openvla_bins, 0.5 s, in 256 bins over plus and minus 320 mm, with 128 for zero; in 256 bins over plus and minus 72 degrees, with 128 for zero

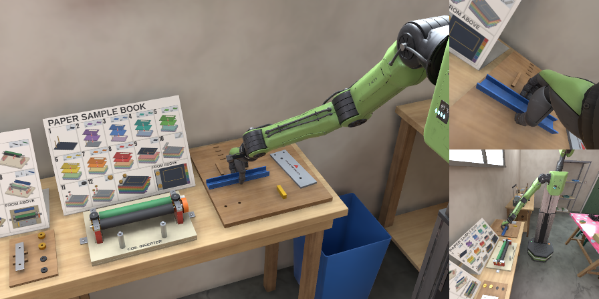R 44 85 1627, 1 81 59, -33 -55 77, 41, tips 15 19 124, 23 75 125, 6 75 126, -10 40 66. Base. Camera 1052, -1 -81 -58

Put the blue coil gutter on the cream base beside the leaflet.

128 128 128 128 128 128 76 128 130 128 128 125 128 128 125 128 128 128 128 128 128 128
